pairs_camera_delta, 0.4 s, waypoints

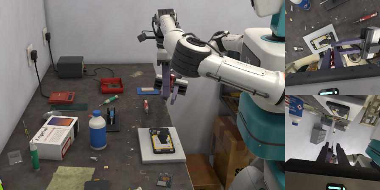R 88 16 1196, -17 40 -90, 97 23 -9, 30. L 86 -10 1177, 4 92 39, 17 -39 90, 11. Base. Camera 646, 1 -91 -41

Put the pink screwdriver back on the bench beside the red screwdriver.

R: position x=+0 y=+0 z=+0 grip=-27 | L: position x=+0 y=+0 z=+0 grip=-11 | base forward=+0 left=+0 turn_left=+0.0
